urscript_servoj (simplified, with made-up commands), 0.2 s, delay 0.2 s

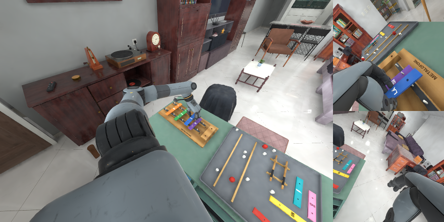R joints -31 69 75 126 95 -99 12, 336 -501 470, 0 0 -100, 100 0 0, 96, tips 17 -13 122, 29 106 123, 6 107 125, -18 107 121. L joints 13 68 -19 80 108 -69 -85, 504 451 71, 8 0 -100, -28 96 -2, 21, tips 18 -28 123, 25 -66 124, 6 -65 124, -14 -43 56. Torso joints 705. Base. Head 62 46. Camera 88 71 681, 33 61 -72, 88 -47 0
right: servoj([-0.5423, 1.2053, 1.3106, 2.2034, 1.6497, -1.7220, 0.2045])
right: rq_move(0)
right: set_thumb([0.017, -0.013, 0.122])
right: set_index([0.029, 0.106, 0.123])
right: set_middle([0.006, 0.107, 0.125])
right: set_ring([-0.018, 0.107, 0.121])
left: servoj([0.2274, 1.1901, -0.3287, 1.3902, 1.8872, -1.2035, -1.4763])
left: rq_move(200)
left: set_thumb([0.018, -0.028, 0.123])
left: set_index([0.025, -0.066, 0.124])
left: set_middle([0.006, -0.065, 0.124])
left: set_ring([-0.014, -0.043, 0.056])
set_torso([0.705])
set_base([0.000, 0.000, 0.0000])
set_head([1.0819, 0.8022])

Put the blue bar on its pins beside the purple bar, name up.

right: servoj([-0.5423, 1.2043, 1.3117, 2.2037, 1.6501, -1.7227, 0.2039])
left: servoj([0.2911, 1.1522, -0.3476, 1.2915, 1.9030, -1.2952, -1.5226])
left: rq_move(239)
left: set_thumb([0.019, -0.042, 0.119])
left: set_index([0.024, -0.059, 0.123])
left: set_middle([0.006, -0.059, 0.122])
left: set_ring([-0.013, -0.043, 0.056])
set_base([0.000, 0.000, 0.0004])
